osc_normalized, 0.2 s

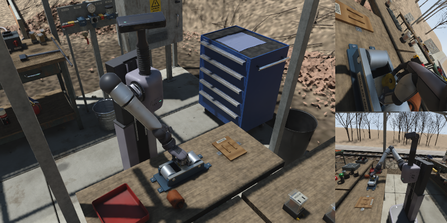R 465 -184 926, -1 1 -100, 97 24 0, 19, tips 14 17 91, 15 59 92, 5 38 52, -8 36 47. Base. Camera 1052 -826 1870, -58 56 -59, 72 69 -4

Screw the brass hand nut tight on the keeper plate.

[-0.007, -0.007, -0.002, -0.007, 0.009, -0.633, 0.90, 0.000, 0.000, 0.000, 0.000, 0.000, 0.000, 0.000, 0.000, 0.000, 0.000, 0.000, 0.000, 0.000, 0.000, 0.000]
